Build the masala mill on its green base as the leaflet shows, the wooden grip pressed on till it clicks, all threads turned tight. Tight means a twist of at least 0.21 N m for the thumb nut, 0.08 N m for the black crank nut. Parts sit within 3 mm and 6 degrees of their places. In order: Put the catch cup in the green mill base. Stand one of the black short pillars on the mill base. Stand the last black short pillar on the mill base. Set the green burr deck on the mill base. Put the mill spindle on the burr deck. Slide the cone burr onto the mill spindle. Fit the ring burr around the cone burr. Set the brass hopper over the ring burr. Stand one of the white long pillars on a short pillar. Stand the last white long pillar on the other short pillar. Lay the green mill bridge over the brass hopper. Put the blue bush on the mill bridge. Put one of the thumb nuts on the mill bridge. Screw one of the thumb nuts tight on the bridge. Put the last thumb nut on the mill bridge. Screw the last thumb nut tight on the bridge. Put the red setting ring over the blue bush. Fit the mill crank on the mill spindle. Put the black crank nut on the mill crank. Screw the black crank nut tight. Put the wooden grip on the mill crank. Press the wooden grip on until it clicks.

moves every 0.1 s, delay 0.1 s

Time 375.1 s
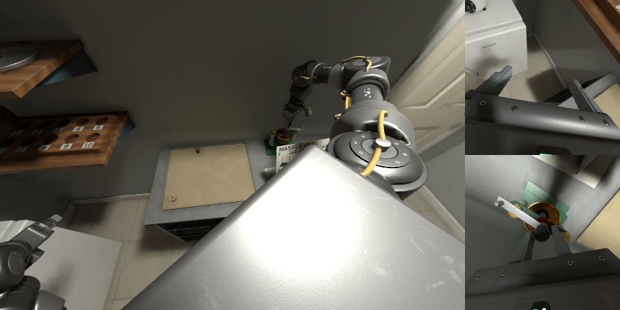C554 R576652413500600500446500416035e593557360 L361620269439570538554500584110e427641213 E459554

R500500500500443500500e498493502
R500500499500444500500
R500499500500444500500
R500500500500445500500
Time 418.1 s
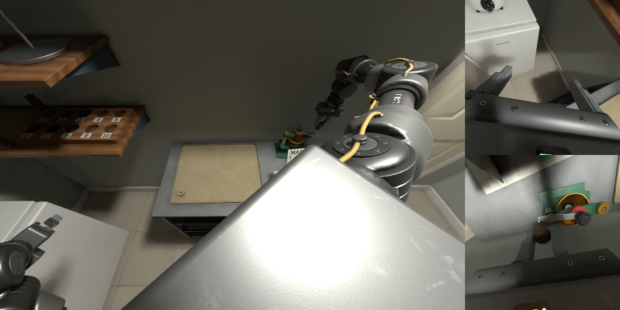C554 R615644404496600500400496501029e611554347 L361620269439570538554500584110e427641213 E459554

R499509499
R499508501
R499508501
R500508500
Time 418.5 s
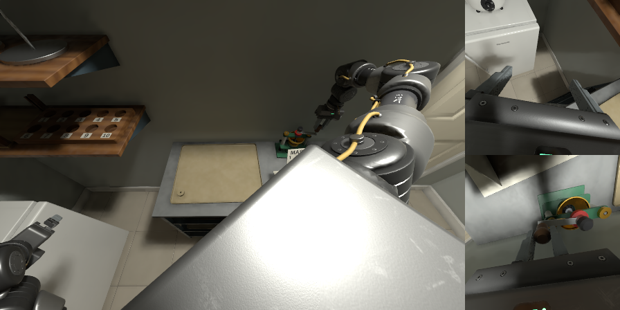C554 R615648403495600500400495501029e610555347 L361620269439570538554500584110e427641212 E459554

R500507499
R499506499
R500504500
hold
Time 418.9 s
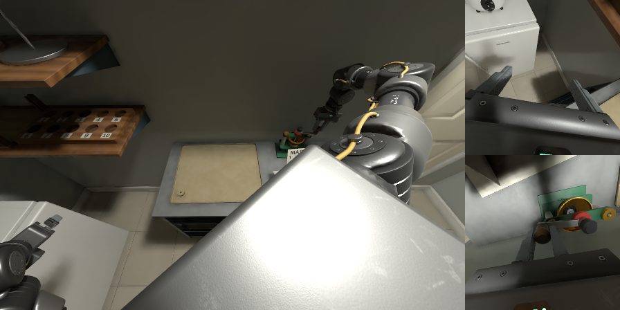C554 R615650404495600500400495501029e610556348 L361620269439569538554500584110e427641213 E459554

R500500500
hold
hold
hold
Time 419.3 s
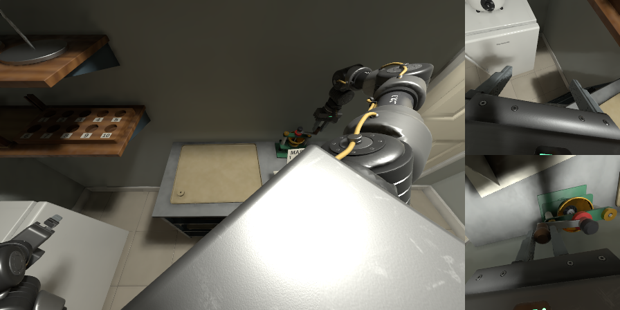C554 R615651404495600500400495501029e610556348 L361620269439570538554500584110e427641213 E459554

R500500502
R500500504
R500501505
R500501504500500499513
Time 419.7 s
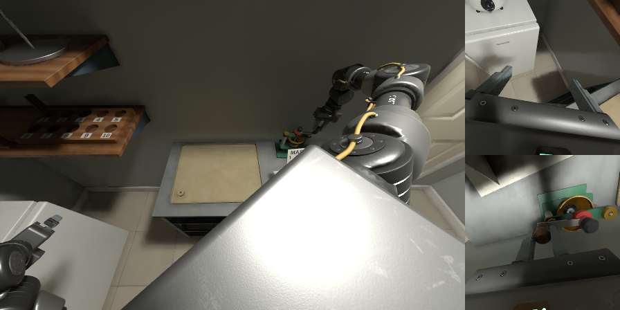C554 R615651405495600500400495501029e608557349 L361620269439570538554500584110e427641213 E459554

R500501503
hold
hold
R500499499
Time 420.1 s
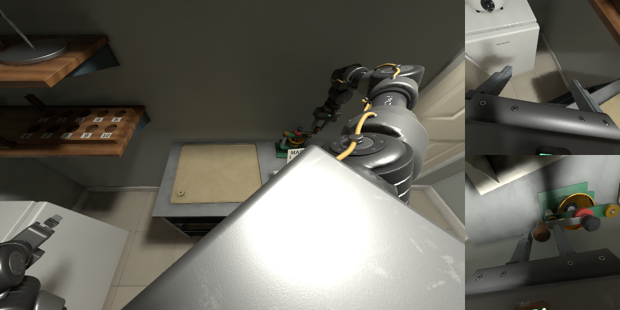C554 R615651406496600500400496501042e607558350 L361620269439570538554500584110e427641213 E459554

R500497500
R501494500
R500488500
R500485499
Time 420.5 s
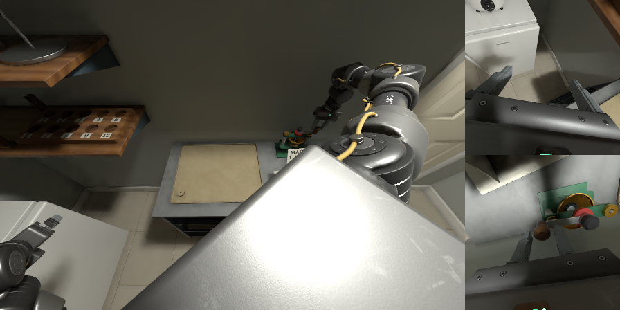C554 R615649405496600500400496501042e608557349 L361620269439570538554500584110e427641212 E459554

R500486499
R501490500
hold
hold
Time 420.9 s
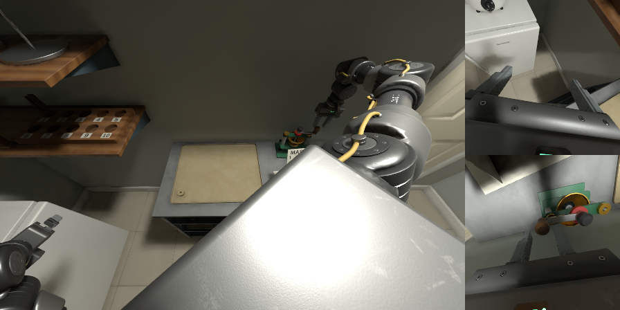C554 R615645406496600500400496501042e609555349 L361620269439569538554500584110e427641213 E459554

hold
R500500499500500500467
hold
R500499499
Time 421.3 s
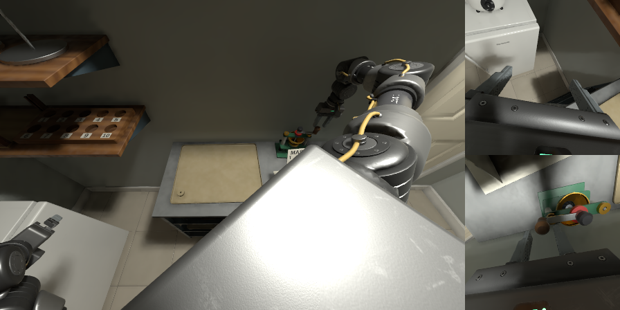C554 R615645405496600500400496501027e609555349 L361620269439570538554500584110e427641213 E459554

hold
hold
hold
R500501500500500501500
R500503500500500503500
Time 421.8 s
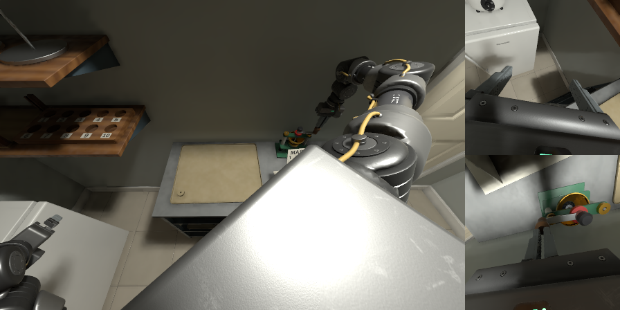C554 R615645405496600500400496501007e609555349 L361620269439570538554500584110e427641213 E459554

R501506500500500505500
R502509500501500506500
R501510500501500505500
R500510499
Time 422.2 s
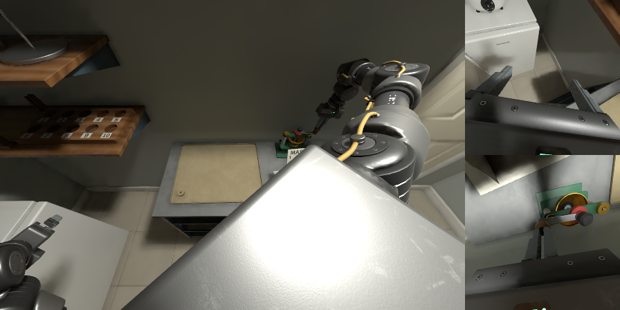C554 R616647406490599501401490501007e608557349 L361620269439570538554500584110e427641213 E459554

R498511500
R497512500
R497515501
hold
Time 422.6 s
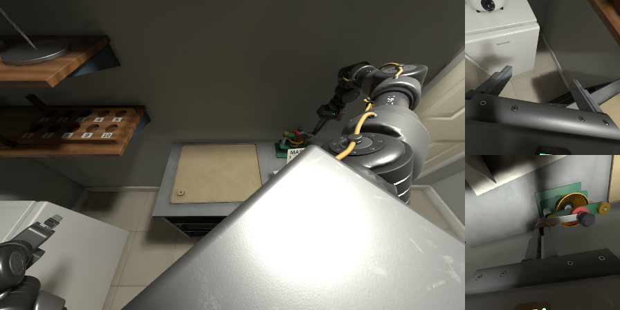C553 R617648406488599502401488502007e609557350 L361620270439569539554500584110e427641214 E459554

hold
hold
R497512501
R497508501
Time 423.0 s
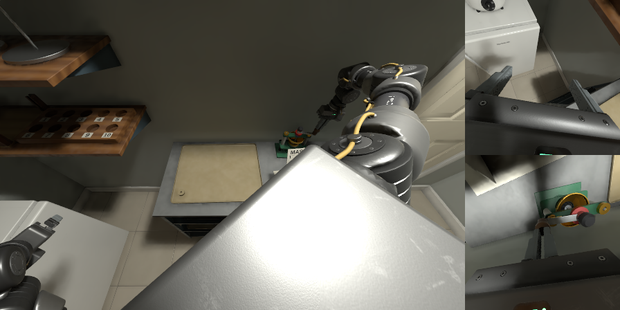C553 R617648406488599502401488502007e609557350 L361620270439569539554500584110e427641214 E459554

R497501500498499498500
R497494500498499496500
R496491499499500495500
R496491499500500495535
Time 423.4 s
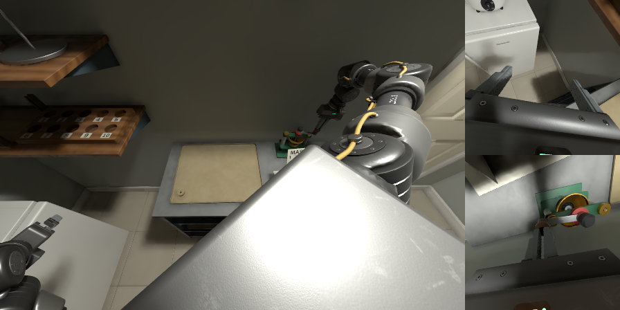C554 R616647405491600500400491501007e609555348 L361620269439570538554501584110e426641212 E459554

R498493498500500496500
R499497499
hold
hold
